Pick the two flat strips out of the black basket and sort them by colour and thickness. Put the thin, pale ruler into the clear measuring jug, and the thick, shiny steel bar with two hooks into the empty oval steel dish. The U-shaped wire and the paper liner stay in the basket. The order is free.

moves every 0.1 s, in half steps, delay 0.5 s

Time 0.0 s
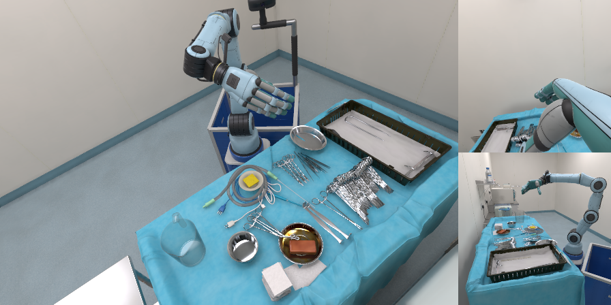C545 R513608405577562514530484406114t518487647i525624648m505625649r485625645l467623622e476596530

hold
Rt508504502i500504499m500501500
Rt544531501i502518492m500511498r500505499l500501500
Rt568567484i504534480m500527495r498514495l497505497
Rt557595460i506539472m500540486r496534483l492512492
Rt509600445i505527477m501542476r495538476l488519484
Rt478571457m501522485r497522485l489519481
Rt477532481m500511489r498511489l495506493
Rt488508497m500502498r499506493l498502497
Rt495495508i501492507m500474517r500491508l500497503
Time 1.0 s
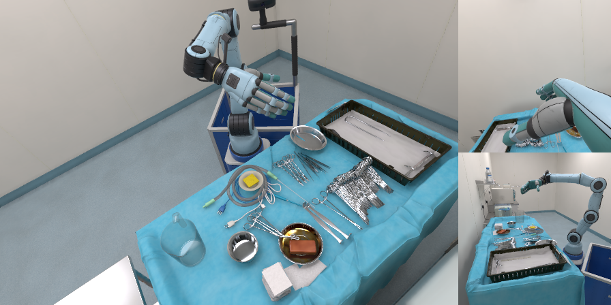C545 R513608405577562514530484406104t565519647i527643640m505639647r485632643l466624622e476596530

Rt491486516i503481516m500405520r504430526l503471518
Rt482479518i503475518m501376473r508382494l514420511
Rt475482512i502478513m501410430r508398441l520407468
Rt480487506m501468437r505453429l514440444
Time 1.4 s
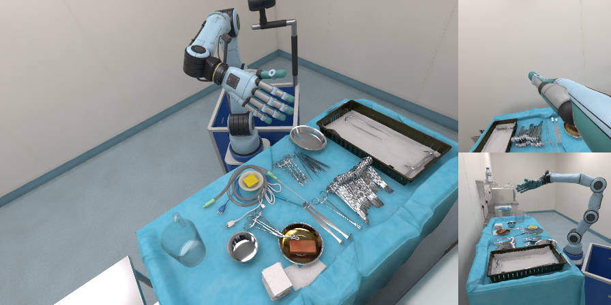C545 R513608405577562514530484406035t572620590i532668619m505677627r480667621l453644604e476596530

Rt490496500i500496501l507485454
Rt497496501i500501499m500501493l502501482
Rt500498501i500502498r500500497l501501494
R521514507500506506500t500499500i500502498
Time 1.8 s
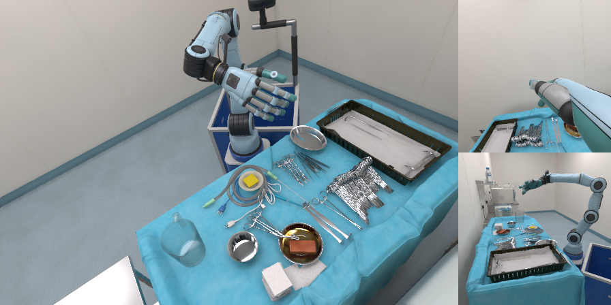C545 R513608405577562514530484406000t559607607i534645638m505579641r483592642l460604625e476596530

R553536517500516515500t500499500i501504498
R579552528499524523500
R585556529498526525500
R581554528496526524500
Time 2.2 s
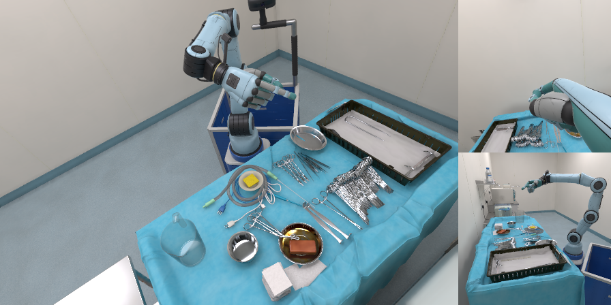C545 R513608405577562514530484406000t539596612i534628647m506548577r488545571l473544567e476596530

R578550525497524522500
R574548524497524522500
R574546524498522520500
R572546523496522520500
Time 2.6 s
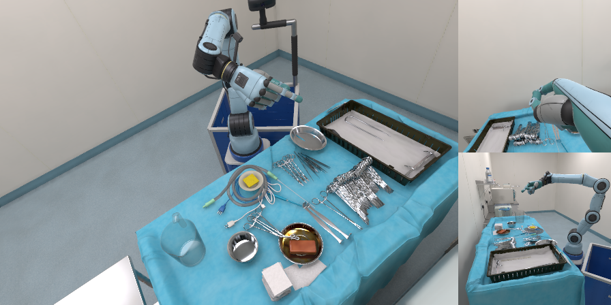C545 R520613407574567509525486404000t539594613i534626648m506548576r488545570l474544565e472598537

R572544523496520518500
R570544523498520518500
R573546521498520520500
R579550521497524522500
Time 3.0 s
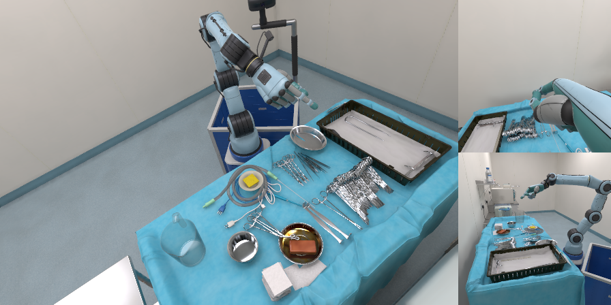C545 R533623411564576499512488401000t539593613i534626648m506548576r488545570l474544565e457601544

R585554523497526522500
R595560526498528525500
R604566529498530527500
R612570532497532530500
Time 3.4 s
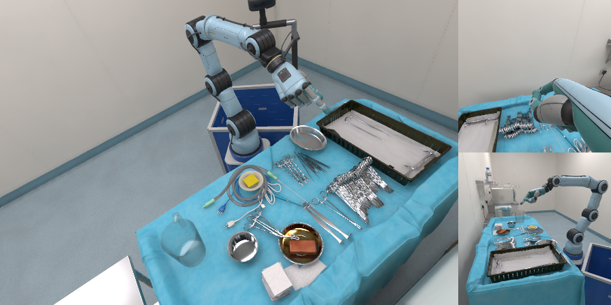C545 R544631415554583491502488401000t539593613i534626648m506548576r488545570l474544565e443600536

R614574530497532530500
R614576530498532531500
R614578530498532531500
R614578530498532531500
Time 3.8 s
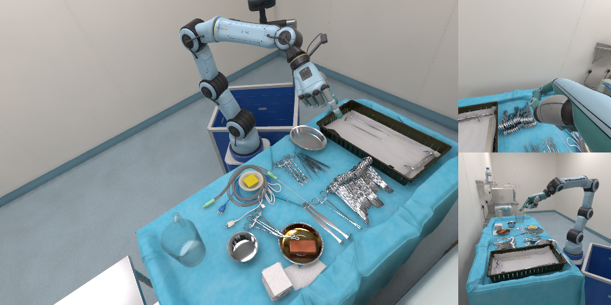C545 R558641419541590483489486402000t539593613i534626648m506548576r488545570l474544565e443597518

R614580532498532531500
R614580530500532532500
R610578529501532530500
R583560522500524521500
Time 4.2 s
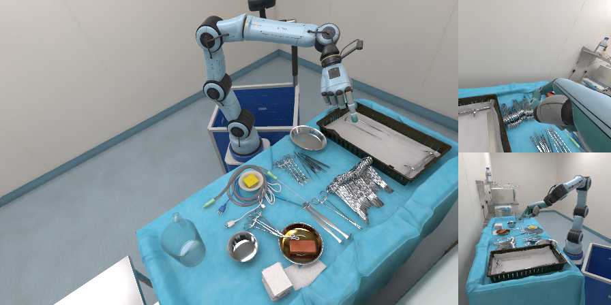C545 R576653424520595475473481406000t539593613i534626648m506548576r488545570l474544565e466593502

R544534512500514513500
hold
hold
R500500500
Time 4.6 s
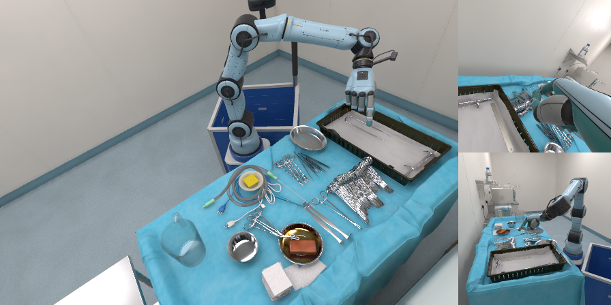C545 R594666429497596472460473412000t539593613i534626648m506548576r488545570l474544565e500597495

hold
R504510493
R515538473
R524568451
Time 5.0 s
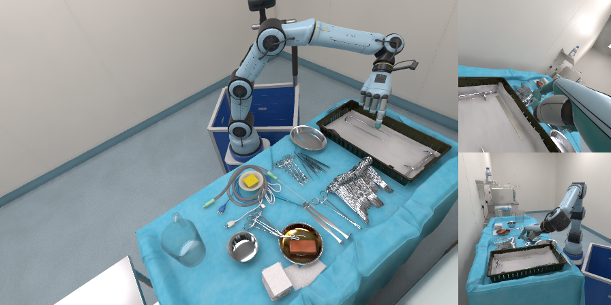C545 R604674432484595473453469417000t539593613i534626648m506548576r488545570l474544565e520604492

R530588438
R531594436
R532590441
R527586448
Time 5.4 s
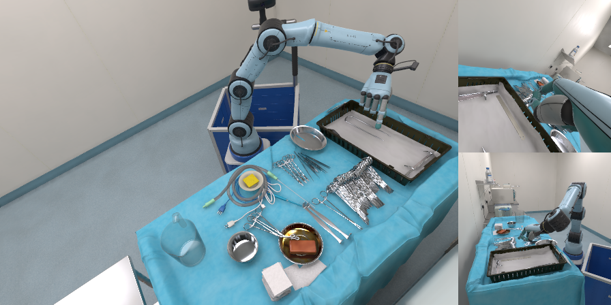C545 R605675431484595473453469417000t539593613i534626648m506548576r488545570l474544565e520604492

R520580458
R512574468
R507568477
R502556486
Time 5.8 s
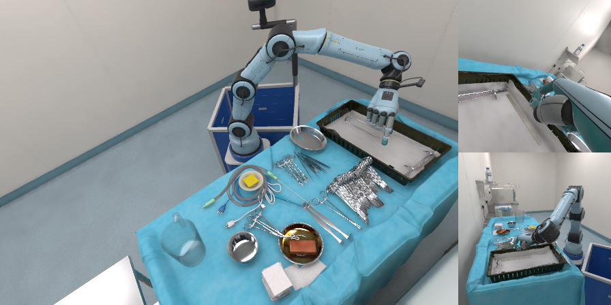C545 R610689421484595474453469417000t539593613i534626648m506548576r488545570l474544565e528609488

R501536492
hold
hold
R500500500
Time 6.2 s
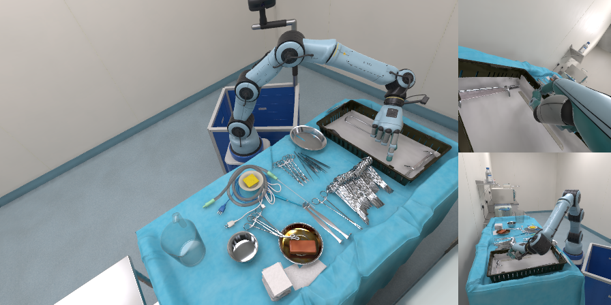C545 R613703414484595474453469417000t539593613i534626648m506548576r488545570l474544565e536615483

hold
hold
R497506495
R495514488
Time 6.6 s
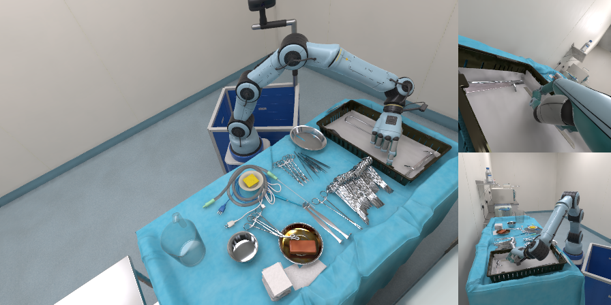C545 R614709413484595473453469417000t539593613i534626648m506548576r488545570l474544565e538618482

R496518486500502500500
R497518491
R499512496i500504498
Ri500504497
Ri500504497
Ri501504496
hold
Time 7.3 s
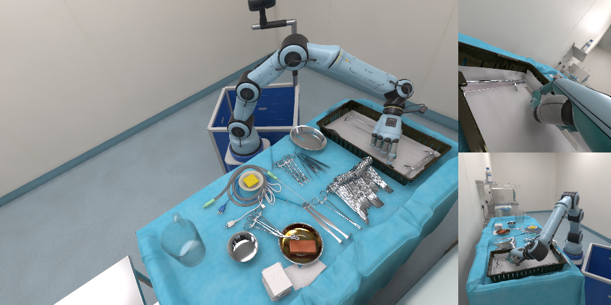C545 R613711411484595473453469417000t539593613i534626648m506548576r488545570l474544565e539618481

Ri501502496
Ri501501497
R499500502i500500499
R501500504i500499502
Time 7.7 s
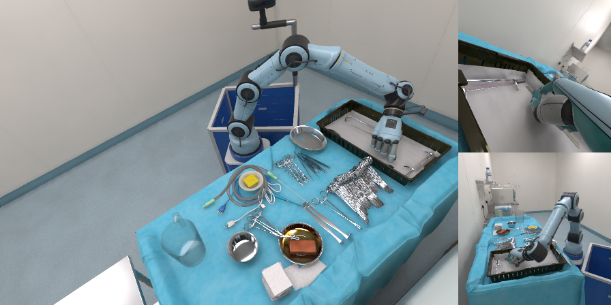C545 R613711411484595473453468418000t539593613i533629647m506548576r488545570l474544565e539619481

R504500508
R505502510i499498502
R506502513
R508502515
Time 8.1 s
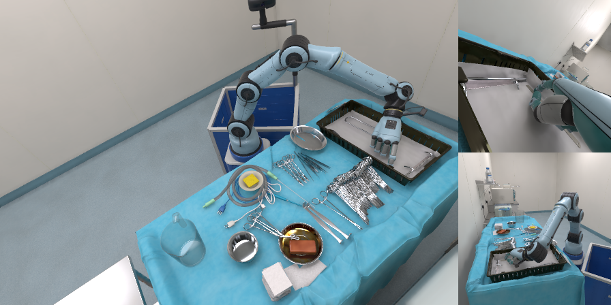C545 R613712411484595473452469418000t539593613i535632642m506548576r488545570l474544565e539619481

R510502520i500497502
R512502523i500496502
R513500525
R513500525
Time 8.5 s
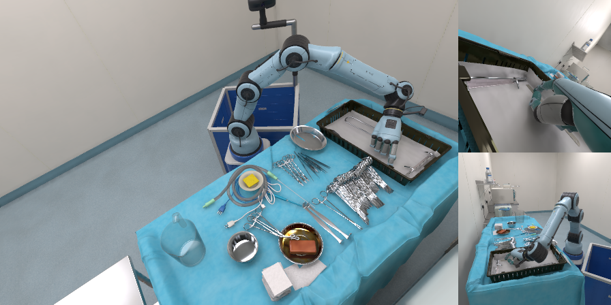C545 R614712412484595473452469418000t539593613i535633643m506548576r488545570l474544565e540619481

R513500525
R511500525i499495502
R513502525i499494502
R513502525
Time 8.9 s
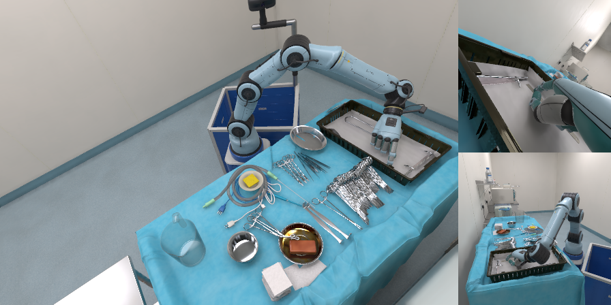C545 R615712414484595473452469418000t539593613i534634643m506548576r488545570l474544565e541620482

R513502525i499494502
R510502522
R508502520
R506502513i500494502
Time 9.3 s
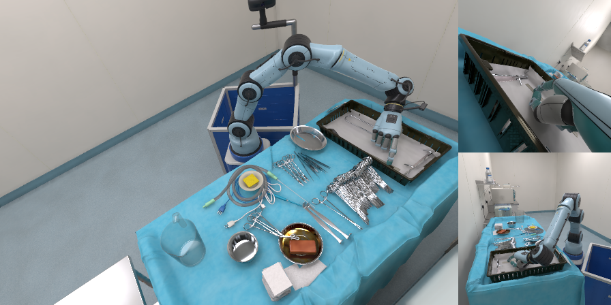C545 R617712419484595473452468418000t539593613i535633644m506548576r488545570l474544565e542620484

hold
Ri500494502
hold
hold
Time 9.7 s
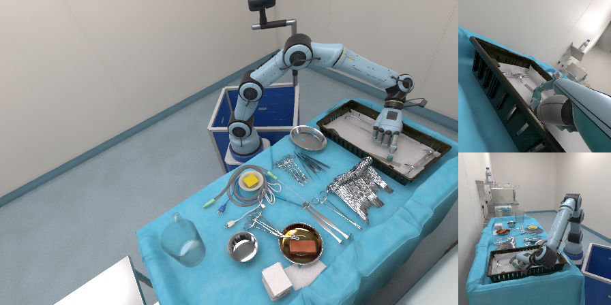C545 R619712423484595473453468418000t539593613i534632644m506548576r488545570l474544565e543621486

R500484500501500498500i499494502
R499466497501502496500
R497452489500508487500
R497448478497516478500i500502499
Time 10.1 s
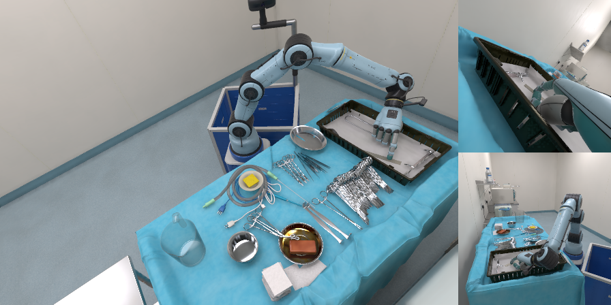C545 R620712424484595473452468418000t539593613i534631644m506548576r488545570l474544565e544621486

R497454472495522469500i501505499
R495460469495526465500i501505499
R493466468495528465500
R493468468495528465500
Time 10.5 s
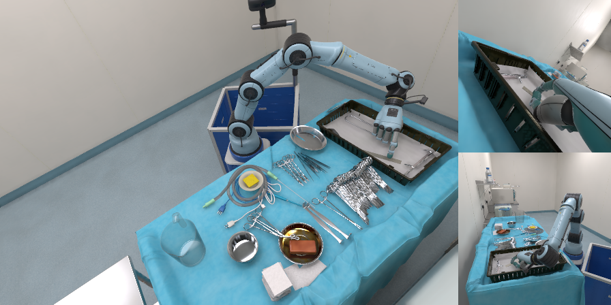C545 R620709424485595473451469418000t539593613i534626646m506548576r488545570l474544565e543620486

R495468469495528465500
R495470469495528465500
R495470469495528465500
R495470471496526467500
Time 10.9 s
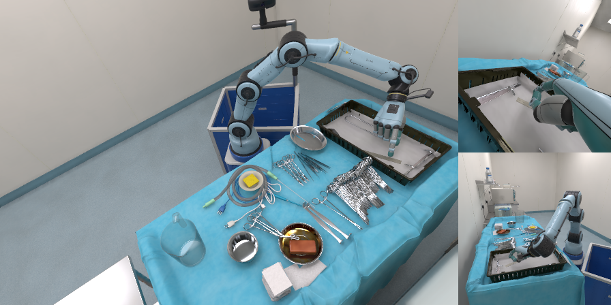C545 R620702420499596472437477426000t539593613i534631645m506548576r488545570l474544565e538617485

R497478478497518476500
hold
hold
hold
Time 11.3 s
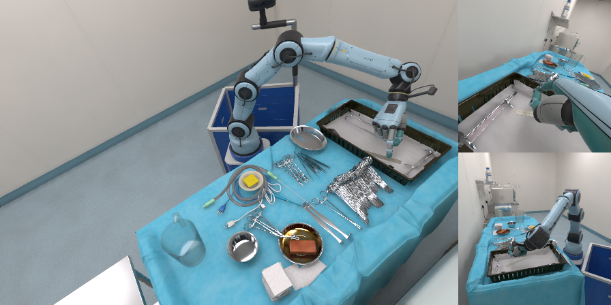C545 R620696414514594468422490439000t539593613i534631645m506548576r488545570l474544565e534615483

hold
Rt500498503i499499500
Rt498481519i495498501m500500502
Rt493451534i490496502m501501506r500500502l500500501
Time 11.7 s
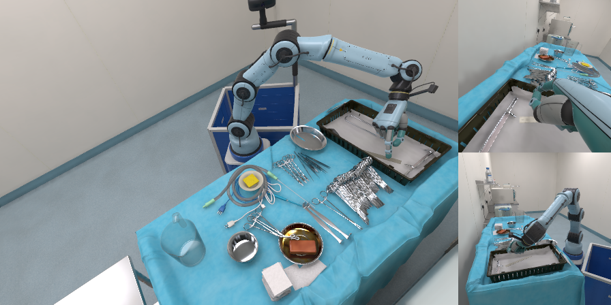C545 R620693411522591464415500447000t539593613i534631645m506548576r488545570l474544565e531613482

Rt485422532i490495503m501501507r500501504l501500502
Rt484417515i491495502m501503509r500503507l501501504
Rt486445501i493497501l501501504
Rt492472495m500503504l500501503
Rt496490497r500501502
Rl500501501
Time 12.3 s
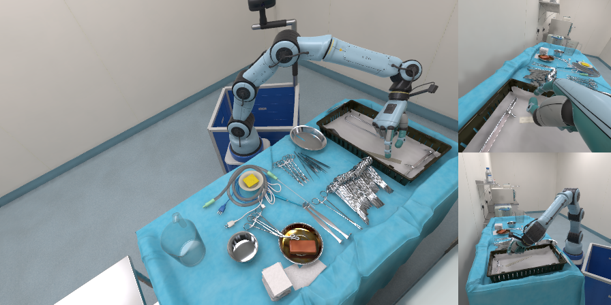C545 R620693410522591464415500447000t537573633i529629646m507548579r488545570l474544565e531613482

R501500498t500506501i500497501
R502504492t500510501i500493501
R504508487t500512501i500490502
R504510482t500511500i500490500
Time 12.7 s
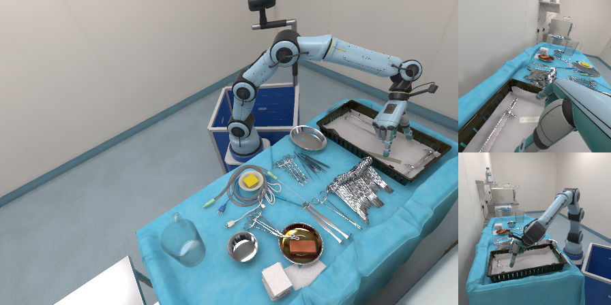C545 R620693410522591464415500447078t519492648i518624648m507551588r488548577l474545570e531613482

R504512482t500511500i500490500
R504512482t500510499i500490500
R505512483t500510494i500491499
R505510483t500511486i500490493
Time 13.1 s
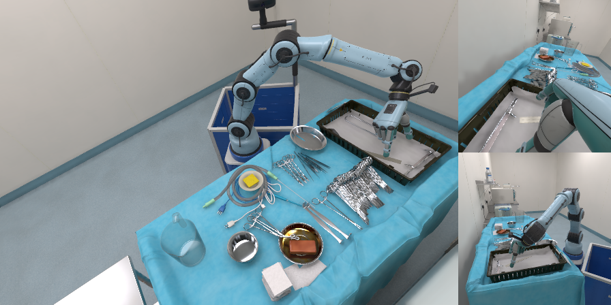C545 R620693410522591464415500447074t518494648i518620649m507552588r488548578l474546571e531613481

R505508483t501510483i500490487
R504508482i501491484
R504510482t501505493i501492488
R504512482t501507497i502491494
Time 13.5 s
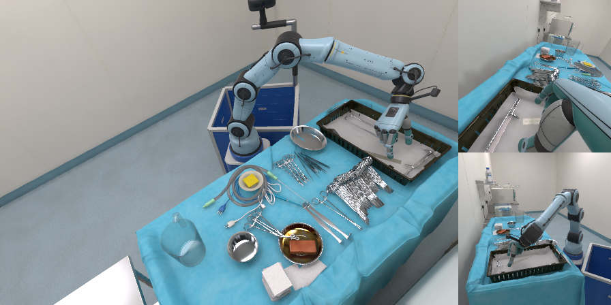C545 R621695407522591464415500447053t518508648i518606649m507552588r488548578l474546571e533614480

R505512483t501510499i501490498
R505510483i501490500
R505510483i500495500
R504510482t500504500i500495500
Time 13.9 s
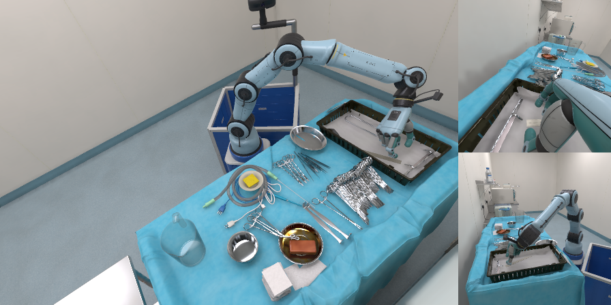C545 R622697404522591464415500447032t519522631i519592636m507552588r488548578l474546571e534616478

R502508486t499497499i500497499
Rt500503497i502490496m500500497r500500498l501501498
Rt500499500i500499500m500499500r500499500l501500500
R500500500t501503501m500500501r500500501
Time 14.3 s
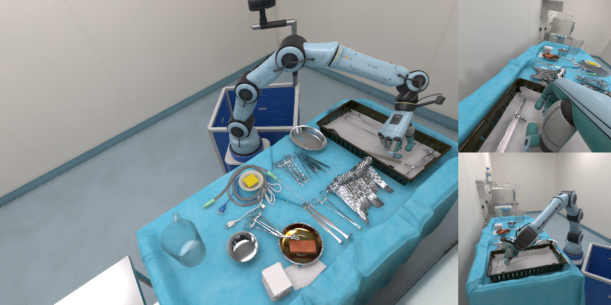C545 R623699401522591464415500447017t520531628i520580630m507552588r488548578l474546571e536617477

Rt501502500i500500501m500500501r500500501
R500500500t501508497i501492496m500500497r500501497l500501497
R501500498t500501500i500501500m500500501r499500500l500501500
R508506488m500500502r500500501l500500501
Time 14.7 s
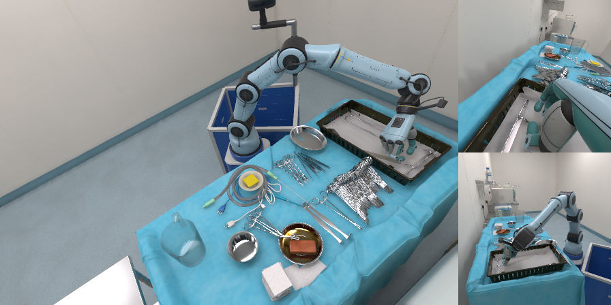C545 R623700399522591464415500447013t520533628i521575630m507552588r488548578l474546571e537618475

R514514475500502500500
R519520468
R518522470
R514520477
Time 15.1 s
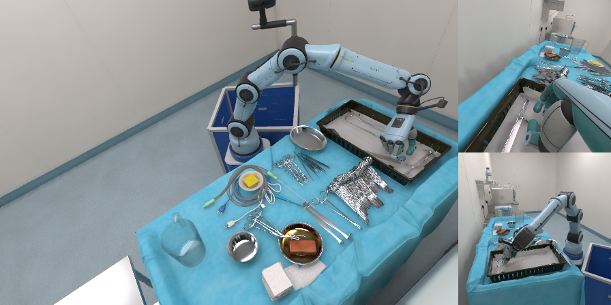C545 R623700399522591464415500447006t521538627i522571628m508552587r488548578l475547570e537618475

R509520486
R505518491
R504516495
R503512497
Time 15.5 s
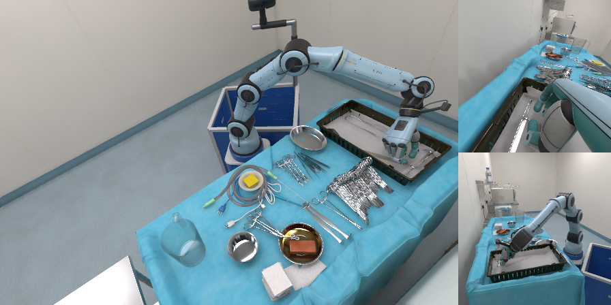C545 R625702396522591464415500447008t521537628i521574630m508552589r488548579l475547571e540621473

hold
R500502500
hold
hold
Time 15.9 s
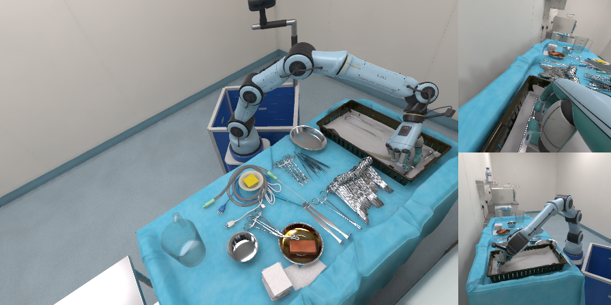C545 R627706392522591464415500448009t521537628i521575630m508552589r488548579l475547571e543623471

Rt500504500i500497500
Rt500506500i500495500
Rt500505500
Ri501495500
Rt500502500i501495500
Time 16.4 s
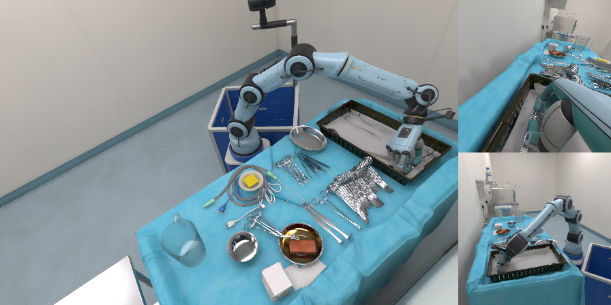C545 R628707392522591464415500448009t521537628i521575630m508552589r488548579l475547571e543624471

Rt500502500i501495500
Rt500503500i500495500
Rt500504500i500495500
Rt500504500i500499500
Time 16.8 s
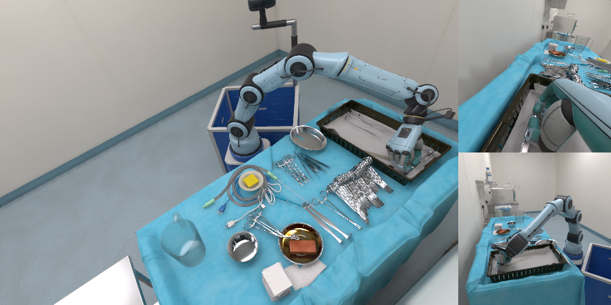C545 R628707392522591464415500448001t521542628i521570630m508552589r488548579l475547571e543624471

Rt500504500
Rt501506496i502493495m500500498r500500499l500500499
Rt502512492i503485491m500500496r500500496l501500497
Rt503518488i504480487
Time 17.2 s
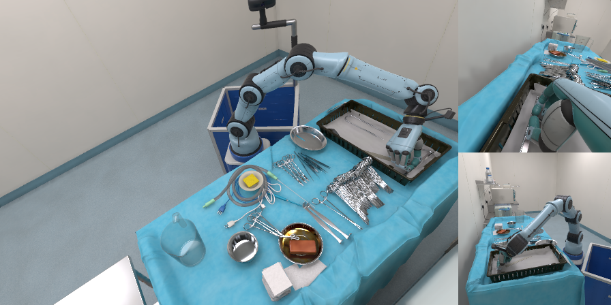C545 R628707392522591464415500448000t521544628i522565630m508552589r488548579l475547571e543624471

Rm500500496r500500496l501501497
Rt502515491i503484490m500500496r500500497l501501497
Rt501511494i502488493m500500496r500500497l501501497
Rt501509494i502490494m500500496r500500497l500500497
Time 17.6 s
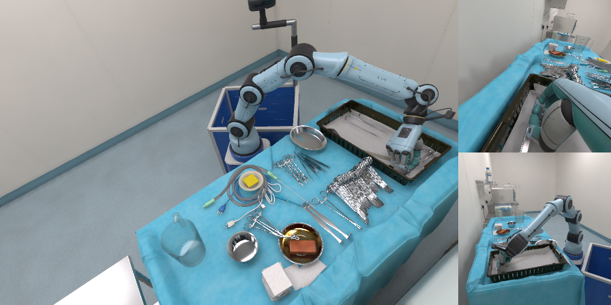C545 R628707392522591464415500448000t521547628i523564630m508552588r488548578l474547570e543624471

Rm500500496r499501497l500500497
Rt501512493i499489493m500500496r499501497
Rm500500497r500501497l500501498
Rm500501498l500501498
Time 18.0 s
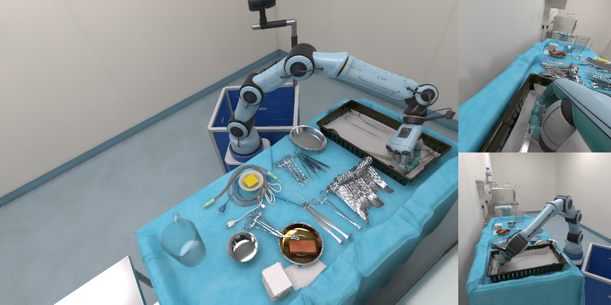C545 R627707392522591464415500448000t521546628i523563630m508552582r489548573l475548566e543624471

Rt504513493m500501498r500501498
Rm500502499r499502499l500501499
R500498500499500502500
R500494500497500503500
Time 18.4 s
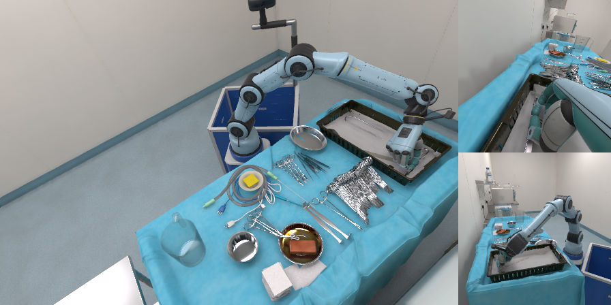C545 R628707392522591464415500448000t519545628i522563630m508552577r488549569l475548563e543624471

R499490502496500505500
R499488502496500507500
R499488502496500507500
R499488502496500507500
R497486503496498507500
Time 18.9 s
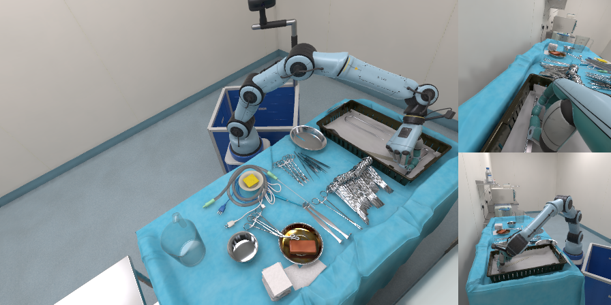C545 R627707392521591464415499448000t519545628i522563630m508554575r488551567l474550561e543624471

R497484503496498507500
R495482503496496505500
R493482502496494505500
R489482503496492505500
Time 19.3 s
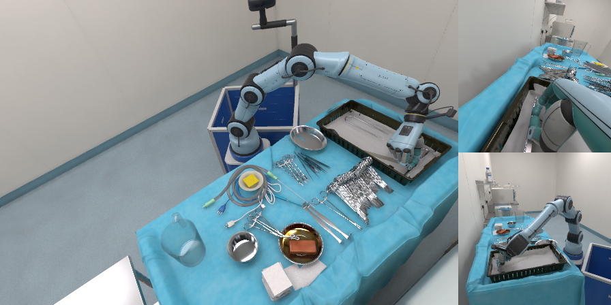C545 R627705392518591462415495448000t519545628i522562630m508554575r488551567l474550561e544624471

R487484502496490505500t504514492r500501499
R487484502497490503500t504516490i503486491
R487482502497490503500t504518489i503485490
R489488503499492504500
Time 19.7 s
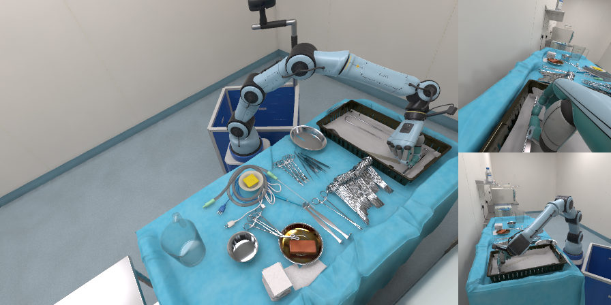C545 R627703392515590460416490446000t520545629i522562630m508554575r488551567l474550561e544624472

Rt504514492i502489493m500500499r500501499l500501499
Rt503511494i501492495
Rt502511493i500491494
Rt502510494i500492495l501499500
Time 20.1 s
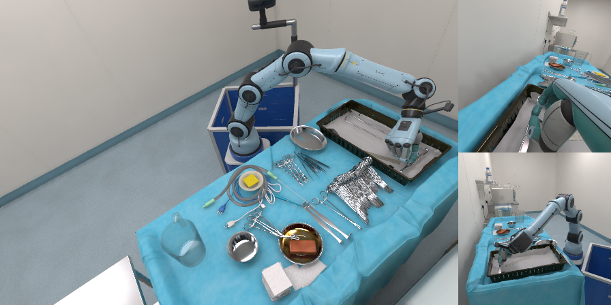C545 R625700392515590459420487442000t520545629i522562630m508554575r488551567l474550561e541622474

hold
hold
R496490507501494498500
R489480515504488495500
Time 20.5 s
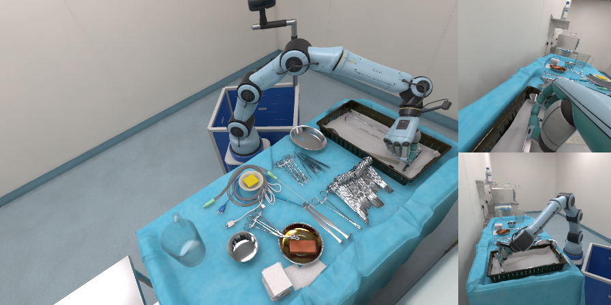C545 R623699393515590459421486440000t521545629i523563630m508554574r488552566l474551560e539620474

R483470522504482493500
R482466524504480493500t502513492i502490494m500500501r500499500l500500501
R481464526506480496500t502514492i502489494
R478460529506478496500t503516490i502488492
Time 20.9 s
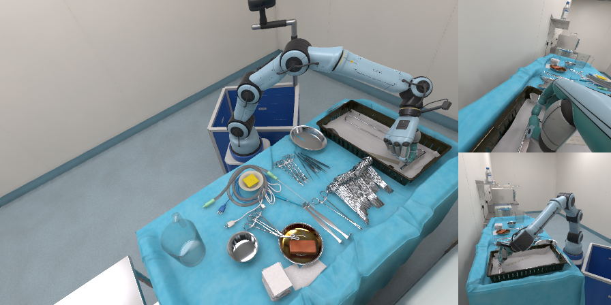C545 R623699393515590459421486440000t521545629i523562630m508554574r488552566l474550560e539620474

R476454534508476494500t502517489i501486491
R473450540509474492500t503518488i502485490
R471448543509472492500t504520487i504483489
R472450541509474492500t503519487i503484489
